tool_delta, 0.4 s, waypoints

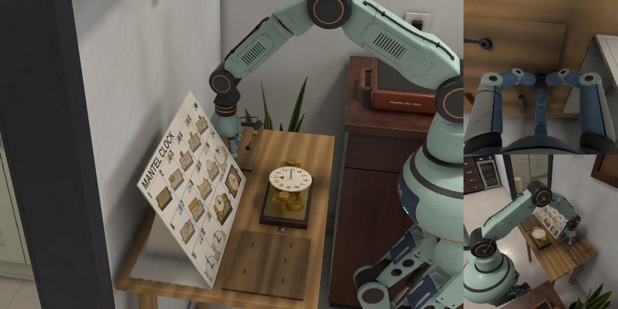R -16 995 1491, -1 100 0, -60 -1 -80, 20, tips 0 -18 133, 15 9 133, -15 9 133. Base. Camera 1816, 0 55 83, 100 0 0

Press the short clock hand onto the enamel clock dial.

R500500508500500500486t500505500i493495500m507495500 B500500500
